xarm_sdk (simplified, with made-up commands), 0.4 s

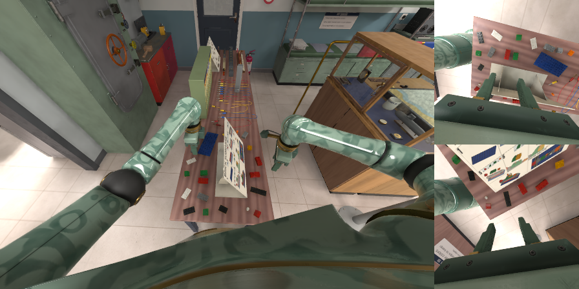R 339 -330 349, 0 0 -100, 85 -53 0, 50. L 482 -13 369, -1 0 -100, 96 -28 -1, 46. Base. Camera 85 -17 881, 60 -14 -79, -23 -97 0
right.set_servo_cartesian([339.4, -330.1, 348.6, 180.0, -0.2, 58.0])
right.set_gripper_position(386)
left.set_servo_cartesian([482.1, -13.2, 368.8, -179.4, 0.1, 73.7])
left.set_gripper_position(354)
base.move(0.0, 0.0, 0.0)

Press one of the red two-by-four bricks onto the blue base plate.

right.set_servo_cartesian([340.3, -329.6, 306.8, 179.9, -0.3, 58.0])
left.set_servo_cartesian([483.0, -13.0, 326.4, -179.4, 0.1, 73.7])
base.move(0.1, -0.2, 0.0)
